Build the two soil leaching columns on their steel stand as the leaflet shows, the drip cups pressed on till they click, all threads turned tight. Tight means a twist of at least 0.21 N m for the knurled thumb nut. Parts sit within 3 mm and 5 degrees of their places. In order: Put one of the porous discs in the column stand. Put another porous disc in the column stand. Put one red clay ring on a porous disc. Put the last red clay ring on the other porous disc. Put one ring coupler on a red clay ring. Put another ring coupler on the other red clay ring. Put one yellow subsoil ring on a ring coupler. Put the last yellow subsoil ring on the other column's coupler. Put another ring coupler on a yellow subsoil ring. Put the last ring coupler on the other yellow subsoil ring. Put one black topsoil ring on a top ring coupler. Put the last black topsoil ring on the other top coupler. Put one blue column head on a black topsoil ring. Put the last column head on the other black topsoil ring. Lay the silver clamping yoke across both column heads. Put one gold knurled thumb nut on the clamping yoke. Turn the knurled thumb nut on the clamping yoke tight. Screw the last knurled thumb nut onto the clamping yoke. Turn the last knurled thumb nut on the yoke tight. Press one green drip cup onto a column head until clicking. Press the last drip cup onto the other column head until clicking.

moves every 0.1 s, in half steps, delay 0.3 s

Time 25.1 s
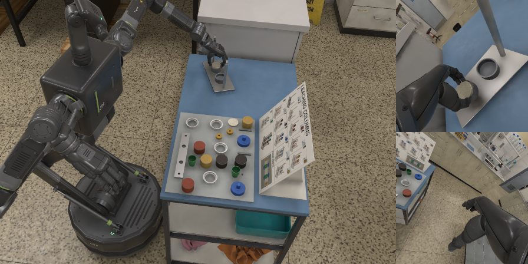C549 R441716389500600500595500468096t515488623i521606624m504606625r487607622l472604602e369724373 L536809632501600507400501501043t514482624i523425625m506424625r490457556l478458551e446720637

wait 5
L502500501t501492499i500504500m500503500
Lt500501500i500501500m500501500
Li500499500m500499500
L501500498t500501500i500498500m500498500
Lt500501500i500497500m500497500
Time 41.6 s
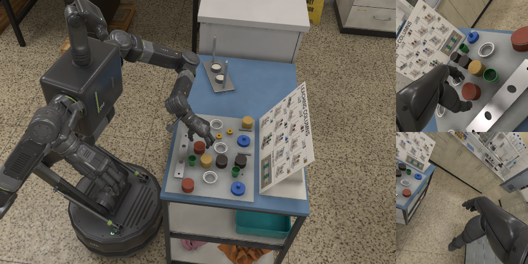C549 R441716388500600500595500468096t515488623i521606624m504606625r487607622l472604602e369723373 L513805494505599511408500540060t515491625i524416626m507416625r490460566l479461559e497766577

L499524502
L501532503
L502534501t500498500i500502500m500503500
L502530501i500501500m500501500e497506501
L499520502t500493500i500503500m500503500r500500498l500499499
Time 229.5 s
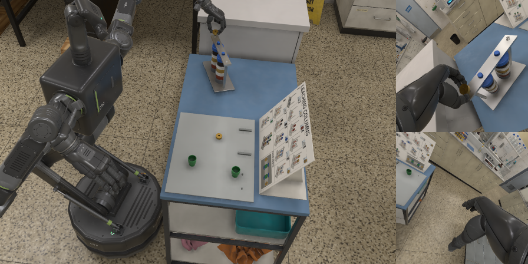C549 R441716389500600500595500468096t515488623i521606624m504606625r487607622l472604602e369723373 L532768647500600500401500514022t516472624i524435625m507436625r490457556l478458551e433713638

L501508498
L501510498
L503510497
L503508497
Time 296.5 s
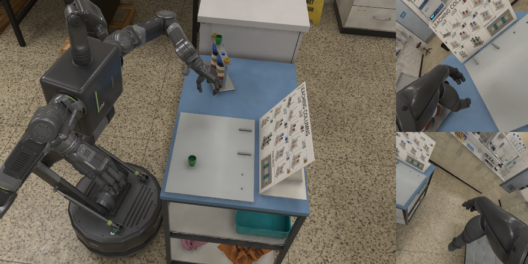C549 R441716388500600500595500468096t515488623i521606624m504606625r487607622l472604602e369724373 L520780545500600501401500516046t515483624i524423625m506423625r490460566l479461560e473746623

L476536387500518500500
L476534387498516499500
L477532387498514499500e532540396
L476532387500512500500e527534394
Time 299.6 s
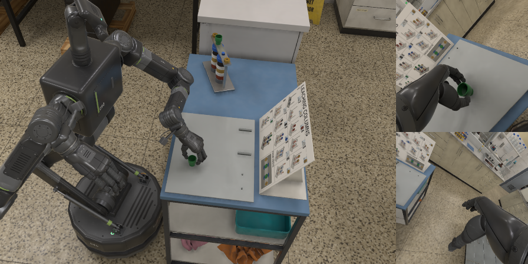C549 R441716388500600500595500468096t515488623i521606624m504606625r487607622l472604602e369723373 L505811476500600500408500540039t515480624i524426625m506426625r490460566l479461560e490780564

Lt500496500i500505500m500505500
Lt500499500i500501500m500501500
Lt500494499i500502499m500502499r500500499l500500499
Lt501488497i499504499m500504498r500500497l500500497
Lt501485496i499507498m500506497
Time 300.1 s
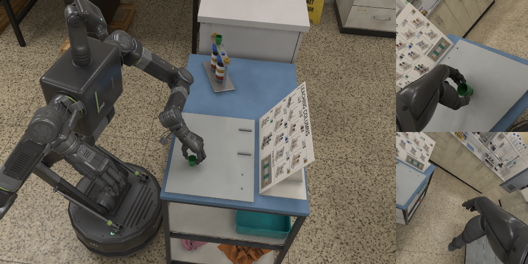C549 R441716388500600500595500468096t515488623i521606624m504606625r487607622l472604602e369723373 L505811476500600500408500540031t515477625i524431626m506431626r490460566l479461560e490780564

Lt501487497m500506498r500500497l501500497
Lt501487497i499508498m500507498r500500497l501499497
hold
Lr500500497l500500498
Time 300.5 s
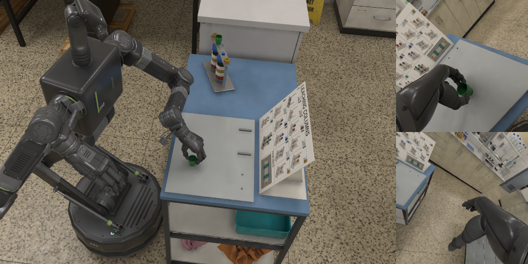C549 R441716388500600500595500468096t515488623i521606624m504606625r487607622l472604602e369723373 L505811476500600500408500540029t515475624i524430625m506431625r490460563l479461557e490780564

Lr500500497l500500498
hold
L499490502
L501474503r499499498l500499499
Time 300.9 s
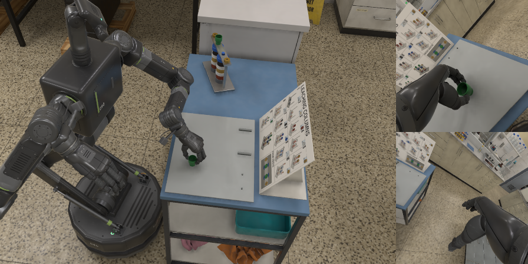C549 R441716388500600500595500468096t515488623i521606624m504606625r487607622l472604602e369723373 L505811476500600500408500540028t515475624i524431625m506432625r490460560l479460554e490780564

L505458518
L511450540500498500500e516474529
L518448569500496500500r500498499l500499499
L524446589500494500500
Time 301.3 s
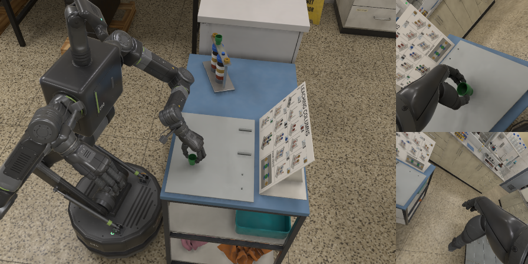C549 R441716388500600500595500468096t515488623i521606624m504606625r487607622l472604602e369723373 L505808477500600500408500540028t515475624i524431625m506432625r490459557l479460552e491780564

L527450602500490500500
L528454606500488500500
L527456608502488501500
L527458608502486501500e484454596
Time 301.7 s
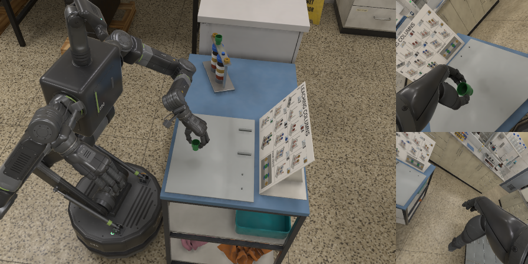C549 R441716388500600500595500468096t515488623i521606624m504606625r487607622l472604602e369723373 L509798491500600500407501537028t515475624i524431625m506432625r490458556l478458551e493775574

L527460608502486501500
L529458609500484500500
L528458611500484500500
L528460611500482500500
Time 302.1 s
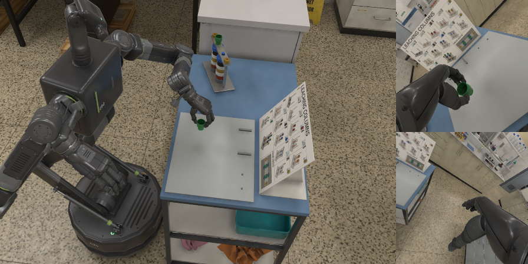C549 R441716388500600500595500468096t515488623i521606624m504606625r487607622l472604602e369723373 L514789512500600500404500528028t515475624i524431625m506432625r490457556l478458551e490767592

L529460609500482500500
L530460607500484500500
L529460609502484501500
L529458609502484501500
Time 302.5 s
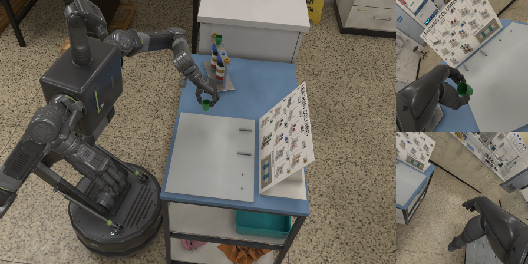C549 R441716388500600500595500468096t515488623i521606624m504606625r487607622l472604602e369723373 L520781534501600500401501517028t515475624i524431625m506432625r490457556l478458551e482757611

L528458606500484500500
L530458607500484500500
L528460606500484500500
L529460609500486500500
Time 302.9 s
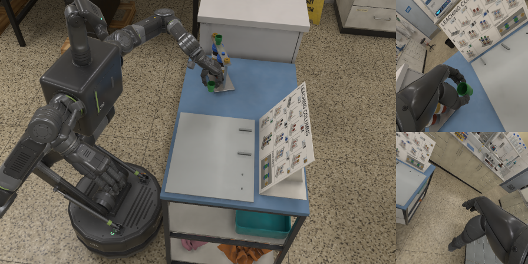C549 R441716388500600500595500468096t515488623i521606624m504606625r487607622l472604602e369723373 L525773556500600500400500506028t515475624i524431625m506432625r490457556l478458551e470742626

L529462609500486500500e435426519
L531466610500488500500e445442511
L532472610500490500500e450456509
L531482608500492500500
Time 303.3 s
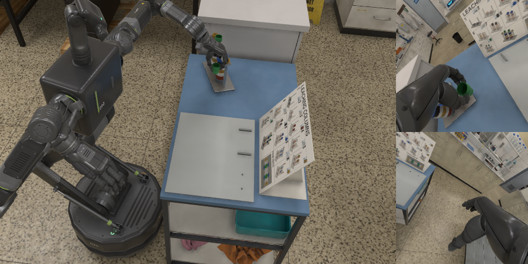C549 R441716389500600500595500468096t515488623i521606624m504606625r487607622l472604602e369723373 L531765577500600500400500496028t515475624i524431625m506432625r490457556l478458551e455724635

L531492599
L528502585
L522512564
L515518541
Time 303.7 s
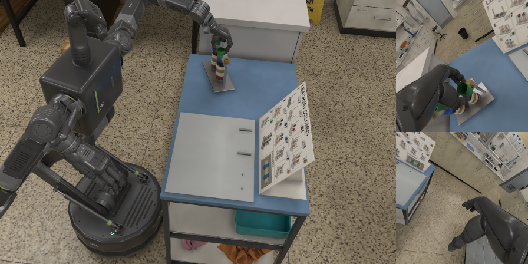C549 R441716389500600500595500468096t515488623i521606624m504606625r487607622l472604602e369723373 L537760599500600500401500489028t515475624i524431625m506432625r490457556l478458551e445715636

L508518521
hold
hold
hold
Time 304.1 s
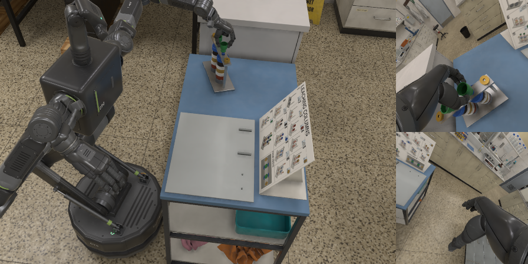C549 R441716389500600500595500468096t515488623i521606624m504606625r487607622l472604602e369723373 L541763611500600500401500489028t515475624i524431625m506432625r490457556l478458551e443713637

hold
hold
L502500496
L502500495
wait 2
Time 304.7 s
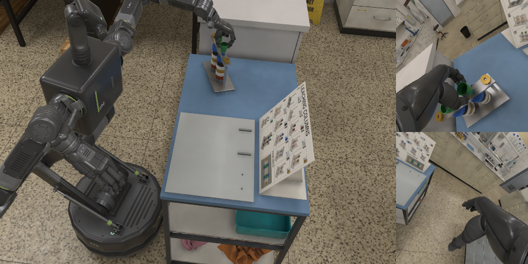C549 R441716389500600500595500468096t515488623i521606624m504606625r487607622l472604602e369723373 L541764612500600500401500489028t515475624i524431625m506432625r490457556l478458551e443713637

hold
L501500498
L501504498
L503508499
L503510499
L501512498
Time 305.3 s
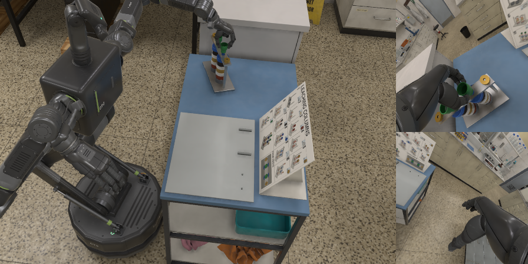C549 R441716389500600500595500468096t515488623i521606624m504606625r487607622l472604602e369723373 L541764611500600500401500489028t515475624i524431625m506432625r490457556l478458551e443713637

L501510498
L500508500
L503506499
L503504499
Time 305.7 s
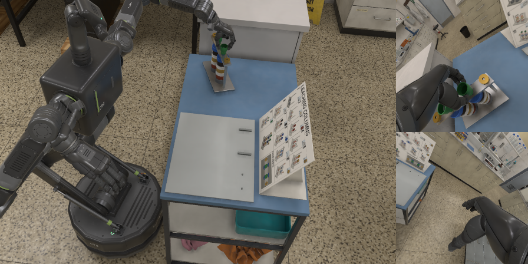C549 R441716389500600500595500468096t515488623i521606624m504606625r487607622l472604602e369723373 L541766611500600500401500489028t515475624i524431625m506432625r490457556l478458551e443713637

L503502499
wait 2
L501506498t501484496i499509498m500508498
L501512498t502475492i498514497m500512496
L501518498t502473491i498514496
L500522500m500513496
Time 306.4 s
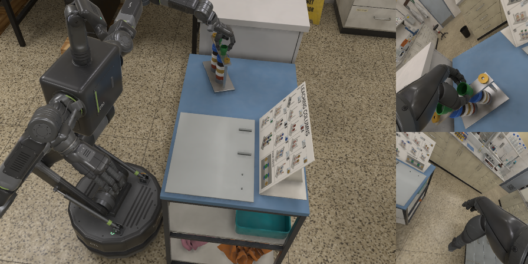C549 R441716389500600500595500468096t515488623i521606624m504606625r487607622l472604602e369723373 L541767611500600500401500489028t515475624i524431625m506432625r490457556l478458551e443713637

L502526501499500502500t502473491i498514496
L502528501
L502528501
L500524500
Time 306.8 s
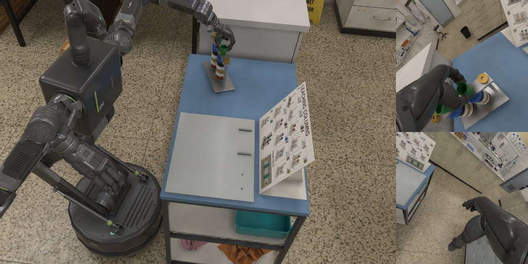C549 R440716388500600500595500468096t515488623i521606624m504606625r487607622l472604602e369723373 L541768611502600500401502488027t515474624i524432625m506432625r490457556l478458551e443713637

L500516500
L500506500
L500496500
L500490500
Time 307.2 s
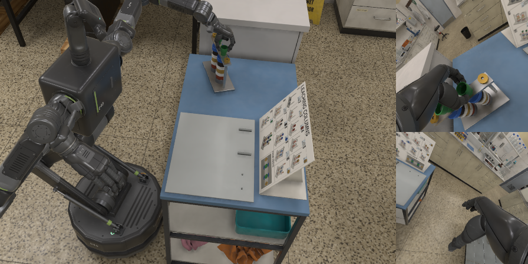C549 R440716388500600500595500468096t515488623i521606624m504606625r487607622l472604602e369723373 L541768611502600500401502488027t515474624i524432625m506432625r490457556l478458551e443713637

L500490500
hold
hold
L501498498
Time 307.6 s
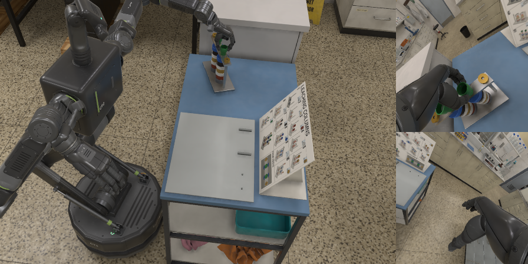C549 R441716389500600500595500468096t515488623i521606624m504606625r487607622l472604602e369723373 L541768611500600500401500488027t515474624i524431625m506432625r490457556l478458551e443713636

hold
hold
hold
hold
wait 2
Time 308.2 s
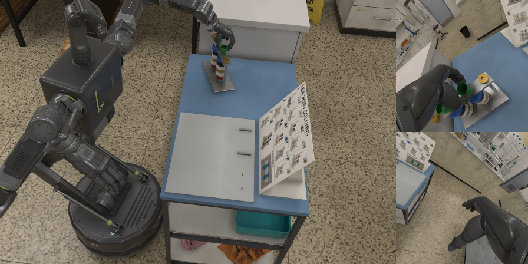C549 R441716389500600500595500468096t515488623i521606624m504606625r487607622l472604602e369723373 L541768611501600500401501488027t515474624i524432625m506432625r490457556l478458551e443713637

hold
Lt503474492i499513497m500512495
Lt501487497i499506499m500506498
Lt500501500i499500500m500500501
Li499499500m500499500
Lt500501500i500498500m500498500
L501500498t500501500i500498500
Lt500503500i500497500m500497500
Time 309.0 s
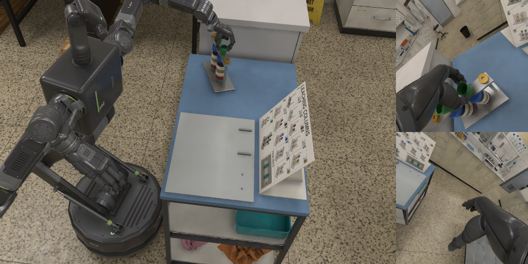C549 R441716389500600500595500468096t515488623i521606624m504606625r487607622l472604602e369723373 L541767611501600500401501488029t515475624i524431625m506432626r490457556l478458551e443713637

Li500497500m500497500
Lt500503500i500498500r500500501l500500501
Li500501500r500500503l501502503
Lt501500500r500501503l501502505
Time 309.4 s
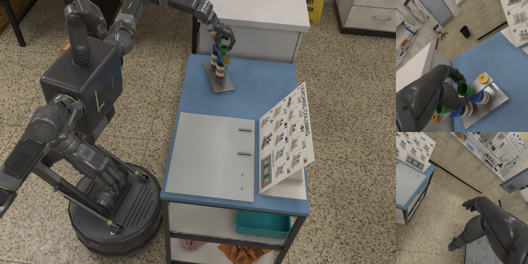C549 R441716389500600500595500468096t515488623i521606624m504606625r487607622l472604602e369723373 L541767611501600500401501488034t515478624i524428625m506429626r490457556l478458551e443713636

L501486498t501502500i500498500m500497499r500502506l500501503
L503468499l500500502
L500446500t500502500r500500504l500500502
L495432496r500500502
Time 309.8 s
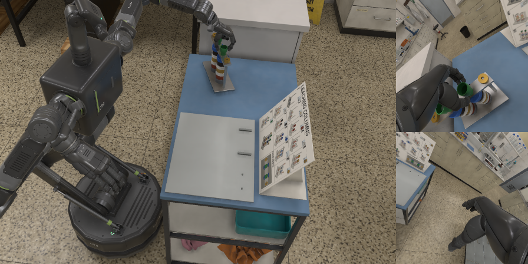C549 R441716389500600500595500468096t515488623i521606624m504606625r487607622l472604602e369723373 L541767611501600500401500488038t515480624i524427625m506427626r490458559l479460554e443713636

L475426487r500500502l500500502
L447432472r500500502l500500502
L423448462r500500502
L410466456
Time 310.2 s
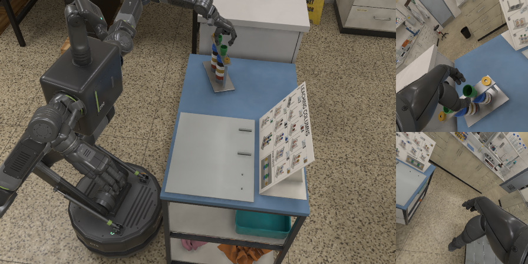C549 R441716389500600500595500468096t515488623i521606624m504606625r487607622l472604602e369723373 L540758611501600500401501488043t515482624i524425625m506424625r490459564l478460557e442712637

L413480460
L425486463l501501501
L443490471
L461494479
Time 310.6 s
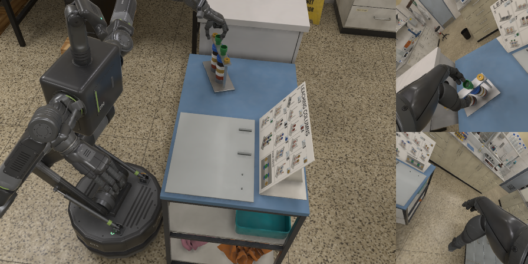C549 R441716389500600500595500468096t515488623i521606624m504606625r487607622l472604602e369723373 L527747605501600500401501488043t515482624i524424625m506424625r490459566l478460559e431705636

L479498489
L492498494
hold
hold
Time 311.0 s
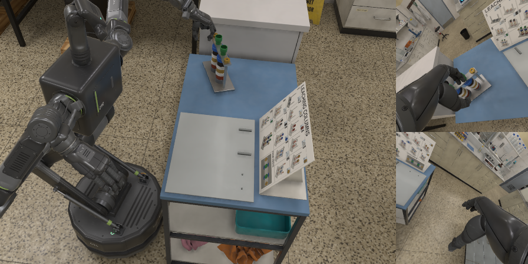C549 R441716388500600500595500468096t515488623i521606624m504606625r487607622l472604602e369723373 L514745599501600500401501488043t515482624i524424625m506424625r490460566l479461560e421701635

hold
hold
hold
hold
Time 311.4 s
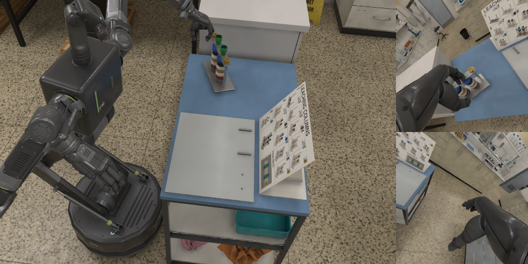C549 R441716389500600500595500468096t515488623i521606624m504606625r487607622l472604602e369723373 L512745598501600500401501488043t515482624i524424625m506424625r490460566l479461560e420701634

hold
hold
hold
hold
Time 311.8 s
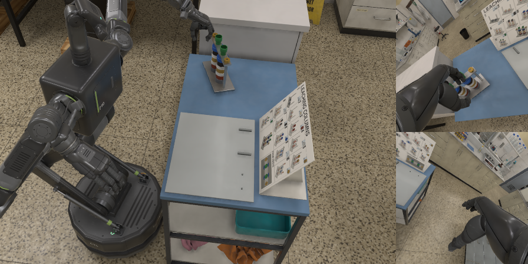C549 R441716389500600500595500468096t515488623i521606624m504606625r487607622l472604602e369723373 L512745598501600500401500488043t515482624i524424625m506424625r490460566l479461560e420701634

hold
hold
hold
hold
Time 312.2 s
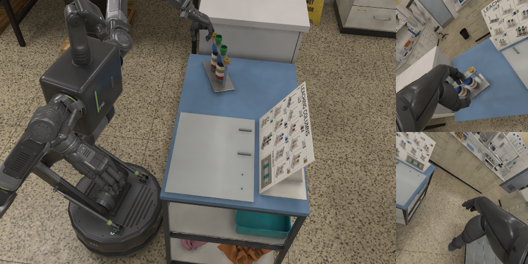C549 R441716389500600500595500468096t515488623i521606624m504606625r487607622l472604602e369723373 L512745598501600500401500488043t515482624i524424625m506424625r490460566l479461560e420701634

done
